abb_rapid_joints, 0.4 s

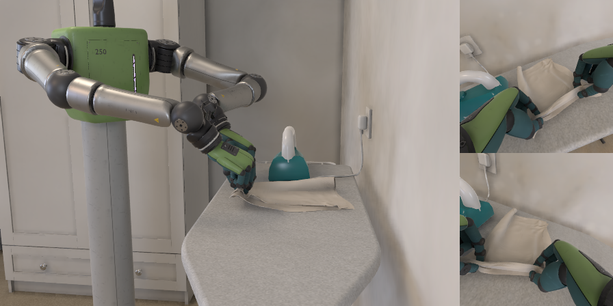R joints 76 10 -87 43 105 -45 -8, 709 16 918, -20 27 -94, 81 58 -1, 0, tips 16 39 123, 16 56 124, 7 45 63, -10 43 56, -22 42 51. L joints 69 29 -87 97 30 -85 124, 612 91 918, 23 -26 -94, -71 -70 2, 0, tips 16 -40 123, 16 -56 124, 7 -45 63, -10 -43 56, -22 -42 51. Camera 1581 -724 1219, -76 62 -18, 63 78 -1
T_ROB_R: MoveAbsJ [76.1,10.3,-87.3,42.7,105.0,-45.2,-7.9], vmax, fine, tool0;
T_ROB_R: g_MoveTo 0.0;
T_ROB_R: Set_thumb [16.1,39.5,123.2];
T_ROB_R: Set_index [16.3,55.9,124.2];
T_ROB_R: Set_middle [6.6,44.5,62.9];
T_ROB_R: Set_ring [-10.1,42.7,55.7];
T_ROB_R: Set_little [-21.9,41.8,51.0];
T_ROB_L: MoveAbsJ [69.4,29.0,-87.0,97.5,30.4,-85.3,123.7], vmax, fine, tool0;
T_ROB_L: g_MoveTo 0.0;
T_ROB_L: Set_thumb [15.8,-40.0,122.9];
T_ROB_L: Set_index [16.3,-55.8,123.8];
T_ROB_L: Set_middle [6.8,-44.8,62.8];
T_ROB_L: Set_ring [-10.0,-43.3,55.8];
T_ROB_L: Set_little [-21.9,-41.6,50.9];

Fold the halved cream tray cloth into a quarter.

T_ROB_R: MoveAbsJ [76.9,11.3,-87.3,44.6,104.5,-45.7,-6.4], vmax, fine, tool0;
T_ROB_R: Set_thumb [15.5,42.2,122.0];
T_ROB_R: Set_index [16.6,53.0,122.9];
T_ROB_R: Set_middle [6.6,44.5,64.4];
T_ROB_R: Set_ring [-10.1,42.6,57.1];
T_ROB_R: Set_little [-21.4,40.8,52.6];
T_ROB_L: MoveAbsJ [70.1,29.1,-86.3,98.4,31.2,-86.5,123.3], vmax, fine, tool0;
T_ROB_L: Set_thumb [15.5,-42.2,122.2];
T_ROB_L: Set_index [16.2,-53.4,123.7];
T_ROB_L: Set_middle [6.8,-44.8,64.3];
T_ROB_L: Set_ring [-10.0,-42.8,56.8];
T_ROB_L: Set_little [-21.1,-41.1,52.4];
